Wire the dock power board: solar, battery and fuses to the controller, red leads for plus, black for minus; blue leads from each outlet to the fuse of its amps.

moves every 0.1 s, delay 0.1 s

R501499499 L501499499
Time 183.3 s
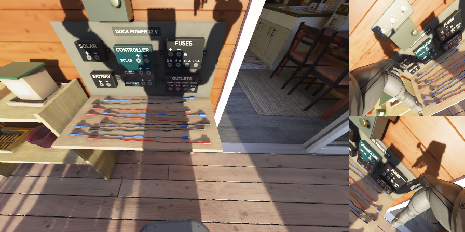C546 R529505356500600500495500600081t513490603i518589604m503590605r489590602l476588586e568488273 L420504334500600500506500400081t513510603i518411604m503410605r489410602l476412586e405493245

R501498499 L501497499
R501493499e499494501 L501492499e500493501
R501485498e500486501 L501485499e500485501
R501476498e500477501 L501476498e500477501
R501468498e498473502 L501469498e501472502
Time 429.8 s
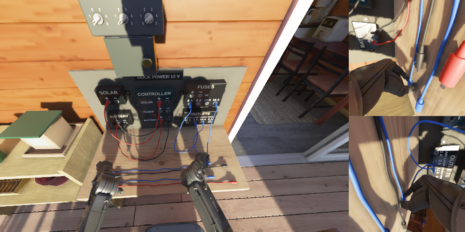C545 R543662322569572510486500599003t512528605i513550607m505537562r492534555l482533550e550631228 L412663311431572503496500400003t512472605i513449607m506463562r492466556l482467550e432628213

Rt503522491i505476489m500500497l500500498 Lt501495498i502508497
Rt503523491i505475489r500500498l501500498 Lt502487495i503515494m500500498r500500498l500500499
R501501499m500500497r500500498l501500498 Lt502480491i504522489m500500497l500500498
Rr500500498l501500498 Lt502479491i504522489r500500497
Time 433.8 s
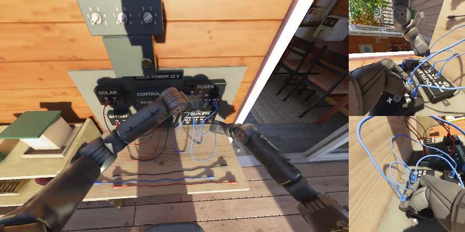C546 R557642362515572567402501522001t510529605i513547606m505537553r492536547l482535543e602609260 L524602359496573568400499495002t513471604i513452606m506462552r491464547l482465542e440594296

R495502513500480500500 L525513517
R497501509500482501500 L515508514
R497500506501486501500t504519494i503482493 L507505510
R498499502501490501500t503513496i502487495m500501499r500501499 Lt503481493i503517493
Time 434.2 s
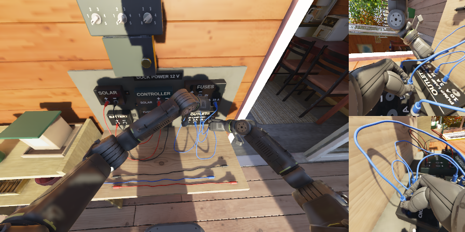C546 R555643366500572569400500500001t510529605i514547606m505537553r492536547l482535543e601606268 L533607365496573569400500495002t513471604i513452606m506462552r491464547l482465542e450593297

L500500502t502487496i502511496
R499499499500498500500 Lt502489497i501509497
hold
hold
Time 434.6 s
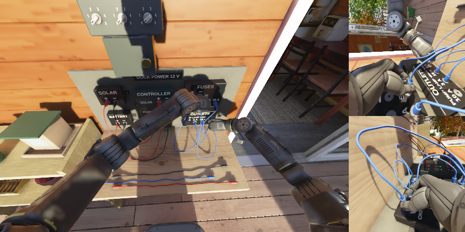C546 R555643367496572569400500495003t510528605i513548606m505538552r492537546l482535542e601605269 L533607366496572569400500495003t513472605i513451606m506462552r491464547l482465542e451593298

Li502510497
hold
hold
R498498499
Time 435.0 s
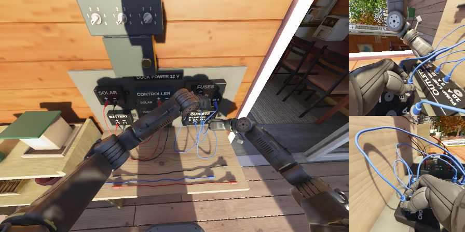C546 R555643367497572569400500495003t510528605i513548606m505538552r492537546l482535542e601605269 L533607366496572569400500495002t513471605i514450606m506462552r491464547l482465542e451593298

L498499498
hold
hold
hold
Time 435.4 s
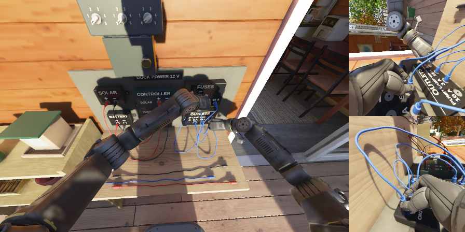C546 R554643367497572569400500495003t510528605i513548606m505538552r492537546l482535542e601605269 L533607366496572569400500495002t513471605i514450606m506462552r491464547l482465542e450593298

hold
R498498500499503500500
R498498501499506500500
R497497502498508499500
R497497502498509499500
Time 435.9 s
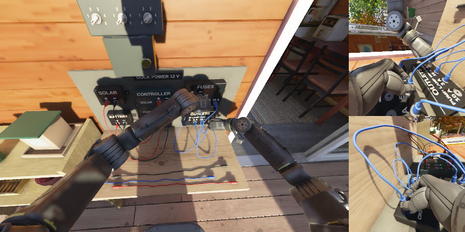C546 R554642367500573568400500500003t510528605i513548606m505538552r492537546l482535542e601605269 L533607366496572569400500495002t513471605i514450606m506462552r491464547l482465542e450593298

hold
hold
R498499499500502500500
R499499499
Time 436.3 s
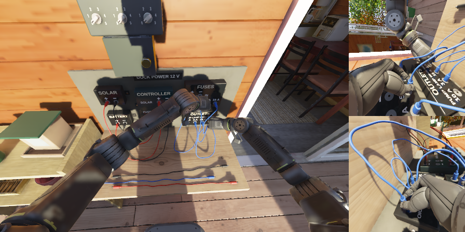C546 R554642368504574567400501505003t510528605i513548606m505538552r492537546l482535542e600605269 L533607366496572569400500495002t513471605i514450606m506462552r491464547l482465542e450593298

hold
hold
R499499501 L499499501
R499500502 L500499503
L500499503
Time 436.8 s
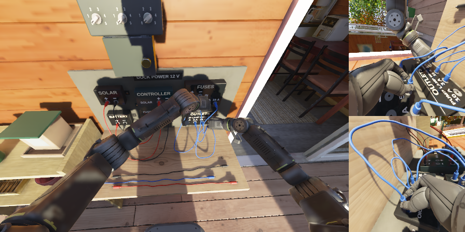C546 R554642368504574567400500506003t510528605i513548606m505538552r492537546l482535542e600606269 L533607366496572569400500495002t513471605i514450606m506462552r491464547l482465542e450593298

hold
R500499501 L499500502
R499499502 L499499503
R499499504 L499499504
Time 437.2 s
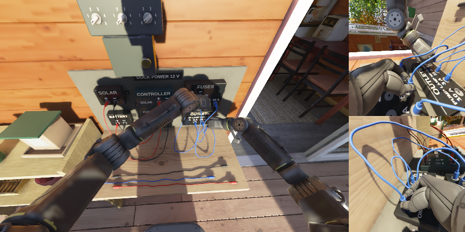C546 R554642369504574567400500506003t510528605i513548606m505538552r492537546l482535542e600606270 L533607367496572569400500495002t513471605i514450606m506462552r491464547l482465542e451592298

R499499504 L499499504
R499499503
hold
Rt504516495i503484494
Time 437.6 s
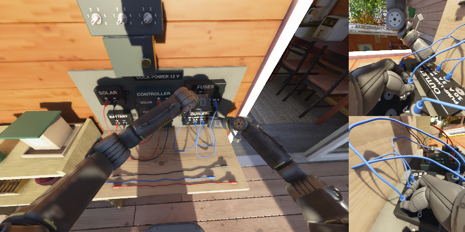C546 R554642370504574567400500506003t510528605i513548606m505538552r492537546l482535542e599606271 L533607368496572569400500495002t514471605i514450606m506462552r491464547l482465542e452592298

Rt503518494i503482493
Rt504520493i504480492
Rt503522492i501479491
Rt503520493i500481492 L498499500t501487495i501513495
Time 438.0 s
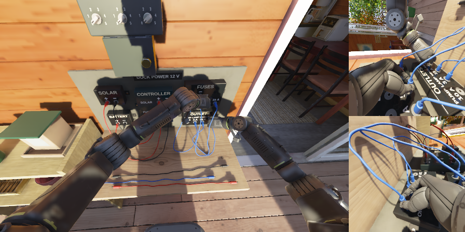C546 R554642370504574567400500506002t511528605i515547606m505538552r492537546l482535542e599606271 L533607368496572569400500495002t514471605i514450606m506462552r491464547l482465542e452591298

Rt504522492i503479491 Lt501489496i501511496
Rt505524491i503477490
Rt505525490i503476488 Lt501488496i502512496
Lt501486495i502514495
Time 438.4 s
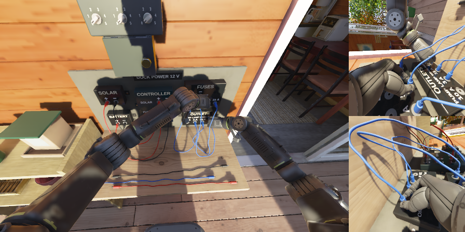C546 R554642370504574567400500506002t511528605i514547606m505538552r492537546l482535542e599606271 L533607369496572569400500495002t514471604i513451606m506462552r491464547l482465542e451591299

Lt502484494i503517494
Ri504476489 Lt502482493i503519493
Lt502480492i504520491
R498498502500501500500t505523491i504478490 L498500501500503500500t501483494i501518493
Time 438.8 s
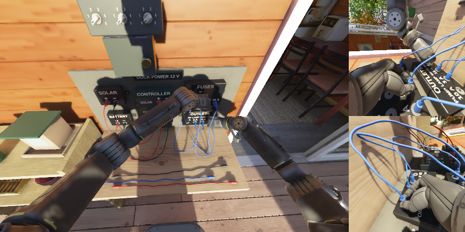C546 R554642370504574567400500506002t511528605i514547606m505538552r492537546l482535542e599606271 L533607369496572569400500495002t514471604i517451606m506462552r491464547l482465542e451591298

R498498504500502500500 L497500502500506500500t501489497i498511496
R498498506500503500500i504479491 L496500505500509500500t502488496i502512496
R498499507500503500500t504522492 L495500506500509500500t502486495i502514495
R499499506t503522492 L496500506500507500500t502484494i503516494
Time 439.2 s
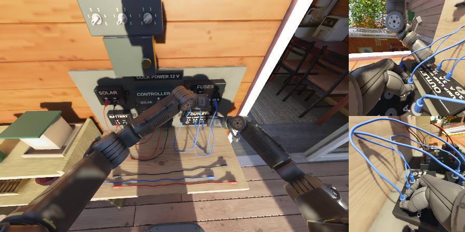C546 R553642371505574567400500507002t512528605i513547606m505538552r492537546l482535542e598606272 L532607370500572569400500501002t514471605i513451606m506462552r491464547l482465542e451591299

Ri504480491 Lt501483494i503517493
Lt500483493i503518492
Rt501521492
Lt499483494i503518493
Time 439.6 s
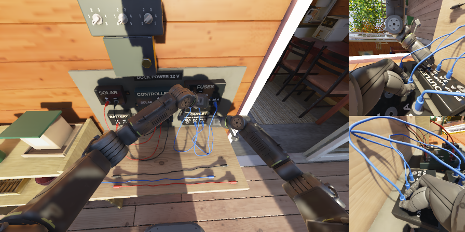C545 R553642372506574567400500509003t513528605i513547606m505538552r492537546l482535542e598606273 L532607371504572569400500506001t515470604i513451606m506462552r491464547l482465542e450590300

hold
Rt501525490i504476489m500499501r500500501 L498500503500501499500t499480492i504522491
R500500503t502532485i506470484 L497500504500504499500t500474487i506529485l500500501
Rt502533484i506469483 L497500506500508499500t500473487i506530484
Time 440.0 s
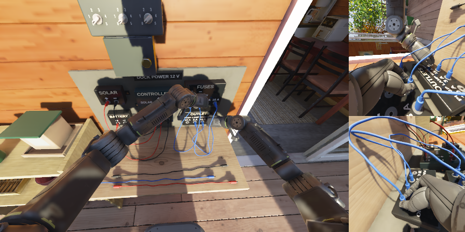C545 R553642372506574567400500509002t513528605i514547606m505538553r492537547l482535542e598606274 L532607371504573569400500506001t515470604i513450606m506462552r491464547l482465542e450590300

R500501504t503533484 L496500508501511500500t500473486
Ri506469482 L496500509501512500500i506530483
hold
hold
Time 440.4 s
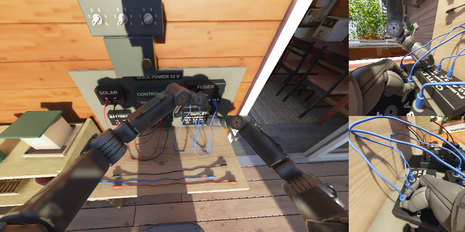C545 R553642373506574567400500509002t512528605i514547606m505537553r492537547l482535542e598606274 L532607372512572568401500517000t516469604i513450606m506462552r491464547l481465543e449589301

L498501504500502500500t498475487
hold
hold
hold
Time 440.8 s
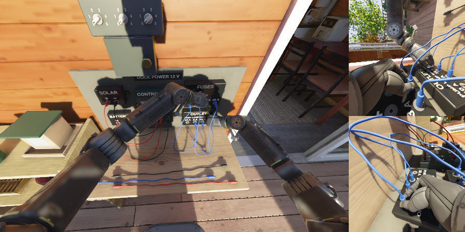C545 R553642373506574567400500509002t512528605i514547606m505537553r492537547l482535542e597606274 L532606372514572568402500520000t517468603i513450606m506462552r491464547l481465543e449588301

R500499502t504532485i506470483r500500499 L499501502500495500500t497476489i506530484
R500499501t503530486i505472485 L500501500500490500500t495478490i505528486
R500499500t503529487i505473486 L501501498500486500500t495479491i505527487
Rt503528488i505474487 L501501496500485500500t496480491i505526487
Rt502527489 L500501497501488500500t496480491i504526488
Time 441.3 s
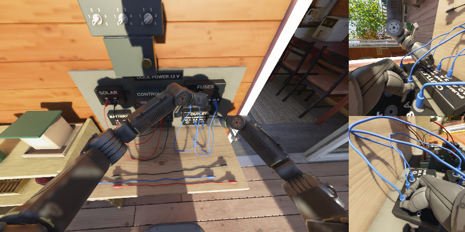C546 R553642372506574567400500509002t511528605i514547606m505537553r492537547l482535542e598606273 L532607371507572568401500511001t515469604i513450606m506462552r491464547l481465543e450589300

Ri504475488 Li505525488
R500498500t503526489 Lt498480492
Li504524489
Ri504476488
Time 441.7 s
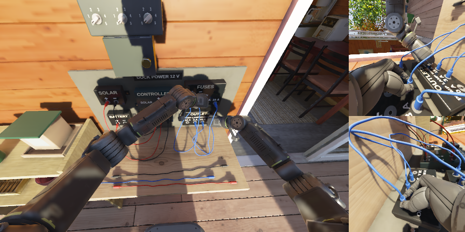C546 R553642372506574567400500509002t511528605i514547606m505537553r492537547l482535542e598606273 L532607371502572569400500503001t512470604i513450606m506462552r491464547l481465543e450590300

R499499500t503525490 Lt500480492
Rt502520493i503481492 L499500499t499485494i503518492
Rt501507498i501494498 Lt500495498i501506498
R500499499t500499500i501501500 L499499497t500501500i500499500
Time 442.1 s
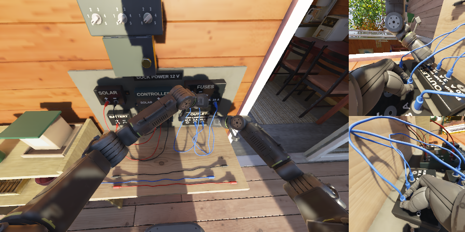C546 R553642372506574567400500509002t511528605i513547606m505537553r492537547l482535542e598606273 L532607370502572570400500502001t512470604i513450606m506462552r491464547l481465543e450590299

R500499498501502500500i501501500 L499495492t500501500i500499500
R500498496501504500500t500499500i500502500 L499490485t500502500i500499500
R499494492500508500500t500498500i500502500 L499483470t500502500i500499500
R498489487500511499500t500495499i499506499m500500501r500499501l500500501 L496479457t500505500i500495499m500500501r500501501l500500501
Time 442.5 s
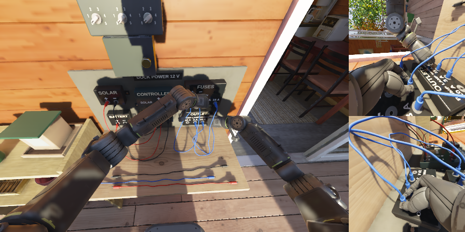C546 R554642371507574567401500510005t511526605i514549606m505537553r492537547l482535542e598606271 L532606369501572569400500502004t512472604i513448606m506462552r491464547l481465543e449590299

R500486480500514499500t501494499i499509499m500499504l501498502 L487482446t500505500m500500502r500500503
R504484474500515499500t502497499i499506499r500498505l500499503 L476490442m500501506r500501504l500501502e464514489
R513485472501516500500m500500506r500499503l501498504 L462503444499500500500l501502505e451515484
R523488473501516500500t501501500m500500505r500499506l500499505 L452513449m499500505r500503504e443516478
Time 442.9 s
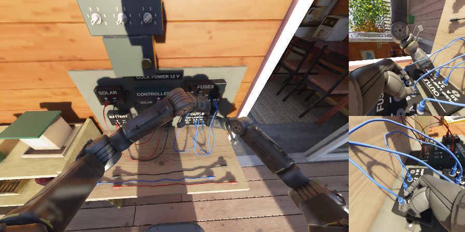C546 R554638365517574565403501525014t512521604i513557605m505536557r492535550l482534545e601607265 L528601353502572570400500502012t512477604i513443605m506463556r492465551l481466545e439595296

R530492474501516500500m500500502 L444522454m499500502r500502503
R534494473501516500500m500500502r500499504 L441527457m500500502r500501503
R532496470500517500500m500500502 L439529460499498500500m500500502l500500501
R528497466500517499500l501500501e507505462 L438530462499495500500l500500501
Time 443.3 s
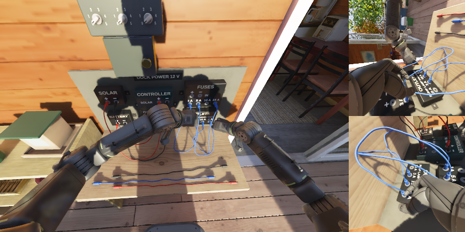C546 R562636359526573563408500539013t513522604i513557605m506536560r492534555l482532549e605607257 L514606341502572570400500502012t512477604i513443605m505463560r492467554l482467549e425599289

R521498461500517499500e501510460 L438531463499489500500m500500502
R513500458500516499500 L439531464500483500500r500500501
R505502455501516499500 L439532465500477501500
R498505454500516499500 L440532466500474501500
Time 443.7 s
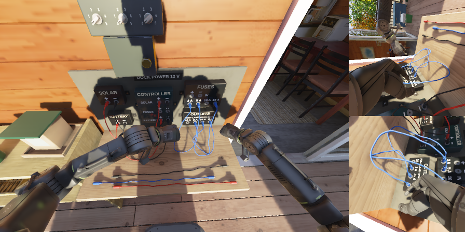C546 R570635348537573557416500554013t513522604i513557605m506536562r492533556l483532550e607609246 L496615330496572569400501494012t512477604i513443605m505463562r492467555l482467550e408604275

R492508455500517499500 L439532467500472501500
R487509456500517499500 L439532467500472500500
R482511458500517499500 L439533467500472500500
R479512459500517499500 L439533468500472500500
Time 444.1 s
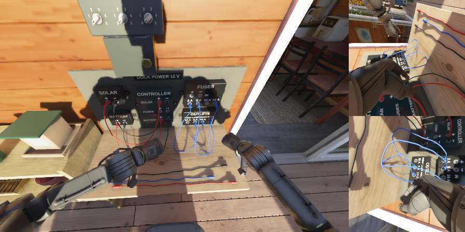C546 R569638333547573549427501569013t513522604i513557605m506536562r492533556l483532550e598617230 L475626319475572564407501464012t512477604i513443605m505463562r492467556l482467550e396607252

R476513461500517500500 L439533468500472501500
R475515463501517500500 L438532469500472501500
R473517465500516500500 L438532469500472501500
R472518467500516499500 L438532470500471501500
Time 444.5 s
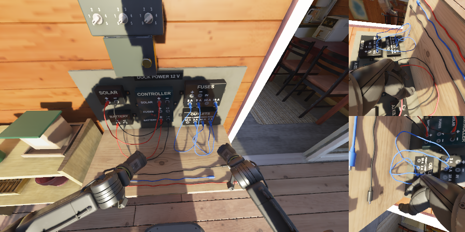C546 R563641322555573542439501579013t513522604i513557605m506536562r492533556l483532550e588622222 L459635311460573556419501442012t512477604i513443605m505463562r492467556l482467550e391605240

R471519470500516499500 L438533470500471501500
R471519473500516499500e456507480 L438532472500471501500e486479471
R472519477500516499500e466504488 L439532473500472501500
R474518480501516500500e469503492 L440530477500472501500
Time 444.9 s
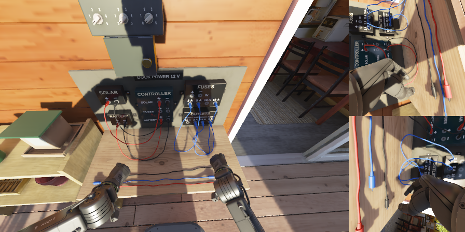C545 R555647313561572532453501588013t513522604i513557605m506536562r492533556l483532550e572626213 L440645302446573542439500420012t512477604i513443605m505463562r492467556l482467550e386599228

R477517484501516500500e466503494 L445526484500472501500
R481514487501516500500 L451520493500472501500e504504488
R484511490500516500500 L460514502500472501500e515519487
R487509492500516500500 L469509508500472501500e525532486
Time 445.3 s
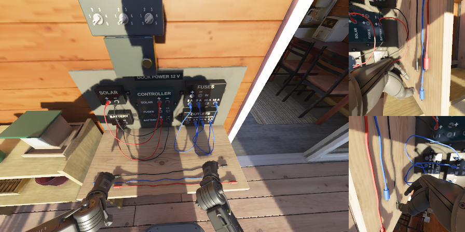C545 R548653307566572522469500595013t513522604i513557605m506536562r492533556l483532550e562627211 L422653296436573525464500407012t512477604i513443605m505463562r492467556l482467550e384595223

R491506494500514500500 L479505509500475501500e528535489
R494504496500511500500 L486503508500480501500e531534489
R497502498500507500500 L493501505500487501500e524525491
Le516516493
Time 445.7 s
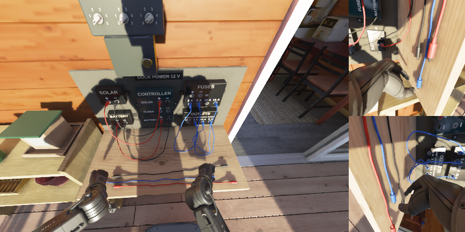C546 R544655305569572511484500599013t513522604i513557605m506536562r492533556l483532550e552627211 L414655298431573506492500400012t512477604i513443605m505463562r492467556l482467550e393606219

L499500500
hold
hold
hold
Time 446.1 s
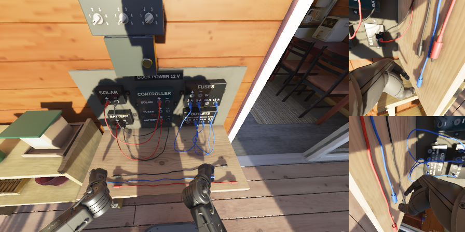C546 R544655305569572509487500599013t513522604i513557605m506536562r492533556l483532550e551627211 L413655299431572503496500400012t512477604i513443605m505463562r492467556l482467550e395608218

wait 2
R502500500 L502499500
R503501500
hold
L502500500
hold
